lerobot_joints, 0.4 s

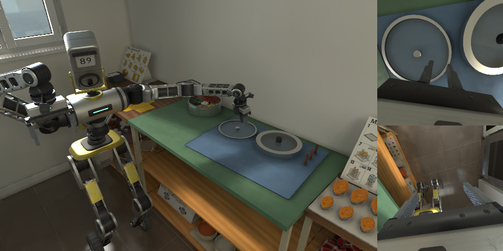R joints -22 140 50 87 -44 104 -145, 386 -254 1202, 0 0 -100, 0 -100 0, 110. L joints 79 70 -68 47 -111 87 49, 439 676 920, 7 23 -97, 96 -29 0, 32. Torso joints 357. Base. Camera 1252 -377 1641, -68 54 -49, 64 77 -4
{"right_j1.pos": -22.4, "right_j2.pos": 140.1, "right_j3.pos": 50.2, "right_j4.pos": 87.3, "right_j5.pos": -43.9, "right_j6.pos": 104.1, "right_j7.pos": -144.8, "right_grip.pos": 100, "left_j1.pos": 79.4, "left_j2.pos": 69.7, "left_j3.pos": -68.4, "left_j4.pos": 47.4, "left_j5.pos": -111.3, "left_j6.pos": 86.9, "left_j7.pos": 49.0, "left_grip.pos": 29, "t1.pos": 357.3, "forward.pos": 0.0, "left.pos": 0.0, "turn_left.pos": 0.0}

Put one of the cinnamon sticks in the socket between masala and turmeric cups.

{"right_j1.pos": -22.6, "right_j2.pos": 140.2, "right_j3.pos": 50.2, "right_j4.pos": 87.1, "right_j5.pos": -43.9, "right_j6.pos": 104.1, "right_j7.pos": -145.0, "right_grip.pos": 100, "left_j1.pos": 79.4, "left_j2.pos": 69.5, "left_j3.pos": -68.4, "left_j4.pos": 47.0, "left_j5.pos": -111.3, "left_j6.pos": 86.9, "left_j7.pos": 48.9, "left_grip.pos": 29, "t1.pos": 357.3, "forward.pos": 22.4, "left.pos": 0.0, "turn_left.pos": 0.1}
